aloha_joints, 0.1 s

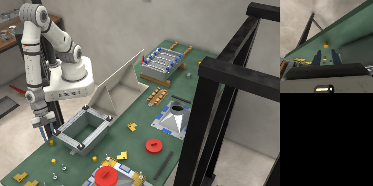R joints 116 30 131 -77 -20 -141, -80 -459 50, 13 -49 -86, 97 26 0, 34. Torso joints 532. Base. Camera 194 -1392 1051, 15 75 -64, 98 -21 -1
[2.020, 0.520, 2.287, -1.338, -0.346, -2.457, 0.31, 0.532, 0.000, 0.000, 0.000]

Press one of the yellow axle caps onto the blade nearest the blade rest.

[2.019, 0.523, 2.288, -1.327, -0.346, -2.469, 0.31, 0.532, 0.000, 0.000, 0.000]
